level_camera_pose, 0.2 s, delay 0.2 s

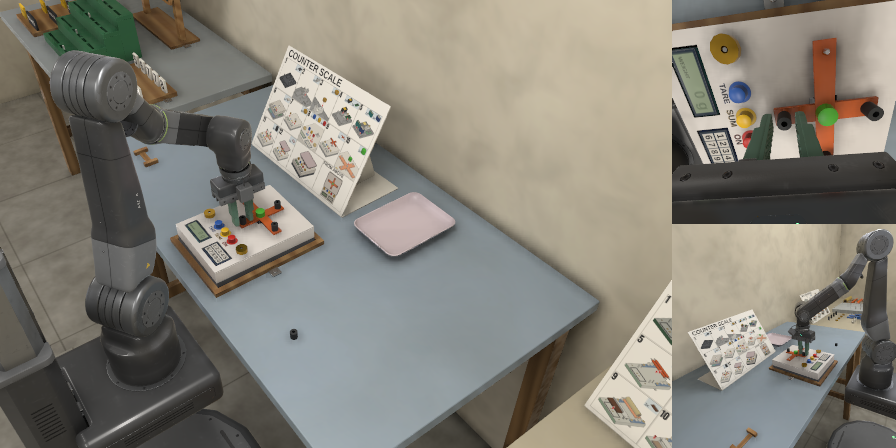R -229 967 1146, 0 100 0, 83 0 56, 25. Base. Camera 1050, -1 65 76, 100 1 0
R443742537500600500583500556025 B500500500

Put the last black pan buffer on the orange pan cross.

R450736519500600500582500557032
